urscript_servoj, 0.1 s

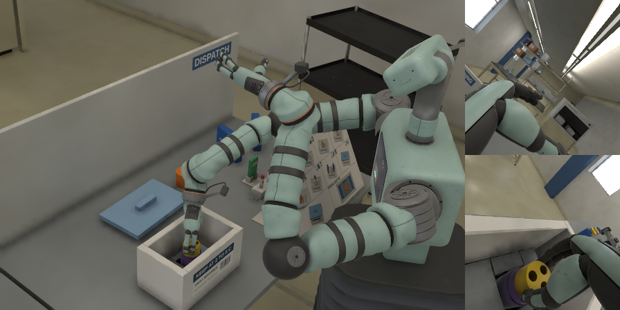R joints 82 14 -84 47 136 -58 -41, 532 84 963, 0 0 -100, 1 100 0, 39, tips 13 13 104, 18 63 105, 4 64 105. L joints 72 51 -14 123 68 -70 150, 443 64 1507, 23 -97 8, -97 -24 -9, 81, tips 13 10 103, 18 -89 104, 3 -89 105. Torso joints 343. Base. Camera 335 1277 2036, 8 -84 -54, -99 -14 7
servoj([1.4314, 0.2409, -1.4622, 0.8135, 2.3718, -1.0052, -0.7108]) # right
rq_move(133) # right
set_thumb([0.013, 0.013, 0.104]) # right
set_index([0.018, 0.063, 0.105]) # right
set_middle([0.004, 0.064, 0.105]) # right
servoj([1.2576, 0.8861, -0.2486, 2.1429, 1.1884, -1.2274, 2.6099]) # left
rq_move(0) # left
set_thumb([0.013, 0.010, 0.103]) # left
set_index([0.018, -0.089, 0.104]) # left
set_middle([0.003, -0.089, 0.105]) # left
set_torso([0.343])
set_base([0.000, 0.000, 0.0000])

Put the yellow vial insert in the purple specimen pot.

servoj([1.4117, 0.2218, -1.4587, 0.7847, 2.3628, -0.9984, -0.7342]) # right
rq_move(180) # right
set_thumb([0.014, 0.029, 0.101]) # right
set_index([0.017, 0.052, 0.103]) # right
set_middle([0.004, 0.059, 0.104]) # right
set_base([0.000, 0.000, -0.0001])
